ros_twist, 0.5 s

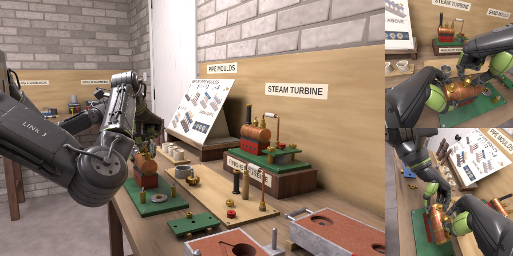R 456 12 983, 0 2 -100, 70 72 1, 5, tips 15 33 124, 15 62 125, 7 45 63, -10 43 56, -22 42 51. L 458 56 939, 1 -69 -72, -100 -1 0, 44, tips 15 -16 125, 21 -74 126, 4 -76 126, -13 -70 122, -27 -71 109. Camera 252 -819 1196, 40 90 -18, 91 -41 -1

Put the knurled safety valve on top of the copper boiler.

right_twist: {linear: {x: 0.000, y: 0.000, z: -0.011}, angular: {x: 0.00, y: 0.00, z: 0.00}}
right_gripper: {position: 0.000}
right_thumb: {thumb_x: 0.000, thumb_y: 0.000, thumb_z: 0.000}
right_index: {index_x: 0.000, index_y: 0.000, index_z: 0.000}
right_middle: {middle_x: 0.000, middle_y: 0.000, middle_z: 0.000}
right_ring: {ring_x: 0.000, ring_y: 0.000, ring_z: 0.000}
right_little: {little_x: -0.001, little_y: 0.002, little_z: -0.003}
left_twist: {linear: {x: 0.000, y: 0.000, z: 0.000}, angular: {x: 0.00, y: 0.00, z: 0.00}}
left_gripper: {position: 0.029}
left_thumb: {thumb_x: 0.000, thumb_y: 0.000, thumb_z: 0.000}
left_index: {index_x: 0.000, index_y: 0.000, index_z: 0.000}
left_middle: {middle_x: 0.000, middle_y: 0.000, middle_z: 0.000}
left_ring: {ring_x: 0.000, ring_y: 0.000, ring_z: 0.000}
left_little: {little_x: 0.000, little_y: 0.000, little_z: 0.000}
